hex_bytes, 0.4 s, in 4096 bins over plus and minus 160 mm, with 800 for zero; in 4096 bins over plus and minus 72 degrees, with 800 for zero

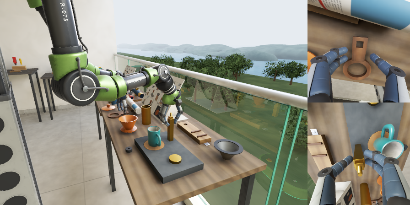R 75 346 766, -3 100 -2, -92 -3 -40, 27, tips 0 -22 145, 12 21 147, -12 22 147. L -224 442 1178, 0 100 0, 52 0 -85, 53, tips 0 36 146, 12 -34 146, -12 -34 146. Base. Camera 471, 0 31 95, 100 1 0

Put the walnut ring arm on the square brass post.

80880A68180080080036B80064780D8009A68038009B08037FE7FB85E800800800930800800800800800800800800800800800800
